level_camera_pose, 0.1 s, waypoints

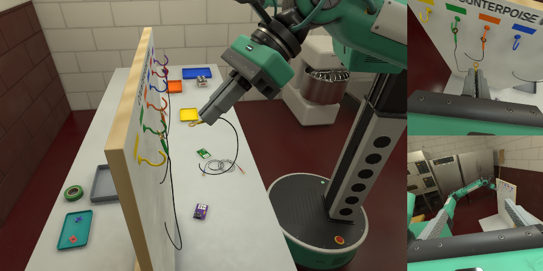R 329 -110 1113, -15 7 -99, -99 1 15, 110. L 8 204 331, -67 70 -24, -28 6 96, 3. Base. Camera 727, 0 59 80, 100 1 0
R582473528485507401401501515110 L502551333433570476472506596003 B500500500

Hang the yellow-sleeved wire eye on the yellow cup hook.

R582473528485507401401500515110 L502539310440572464456508589000 B500501500
